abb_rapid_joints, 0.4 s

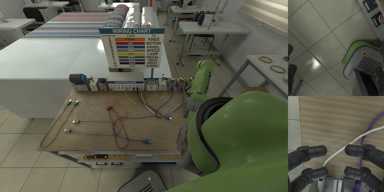R joints 54 26 38 43 127 137 8, 399 -637 65, -2 0 -100, 40 92 -1, 23, tips 18 -19 131, 18 20 131, -18 20 131, -18 -20 131. L joints 54 -20 60 74 61 -149 119, 299 498 27, 0 0 -100, 38 -93 0, 126, tips 18 74 147, 18 -74 147, -18 -74 147, -18 74 147. Torso joints 718. Base. Head -30 50. Camera 99 -40 711, 56 -32 -76, -50 -87 0
T_ROB_R: MoveAbsJ [53.6,26.3,37.9,42.7,127.0,137.0,7.8], vmax, fine, tool0;
T_ROB_R: g_MoveTo 23.3;
T_ROB_R: Set_thumb [18.1,-19.3,131.0];
T_ROB_R: Set_index [18.4,19.9,130.6];
T_ROB_R: Set_middle [-18.4,19.6,130.6];
T_ROB_R: Set_ring [-18.4,-19.8,130.6];
T_ROB_L: MoveAbsJ [54.1,-20.1,59.8,73.6,61.0,-149.3,119.3], vmax, fine, tool0;
T_ROB_L: g_MoveTo 126.1;
T_ROB_L: Set_thumb [18.4,74.0,146.6];
T_ROB_L: Set_index [18.4,-74.1,146.5];
T_ROB_L: Set_middle [-18.4,-74.1,146.5];
T_ROB_L: Set_ring [-18.4,74.1,146.5];
Set_torso [718.5];
Set_base [0.0,0.0,0.0];
Set_head [-30.0,49.7];

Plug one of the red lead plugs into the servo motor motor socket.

T_ROB_R: MoveAbsJ [51.1,-1.6,58.9,54.9,119.5,147.8,-8.4], vmax, fine, tool0;
T_ROB_R: g_MoveTo 23.4;
T_ROB_R: Set_thumb [18.1,-19.2,131.0];
T_ROB_R: Set_index [18.4,19.7,130.5];
T_ROB_R: Set_middle [-18.4,19.4,130.5];
T_ROB_R: Set_ring [-18.4,-19.6,130.5];
T_ROB_L: MoveAbsJ [54.0,-20.1,59.8,73.6,61.1,-149.3,119.4], vmax, fine, tool0;
Set_base [-0.1,0.1,0.0];
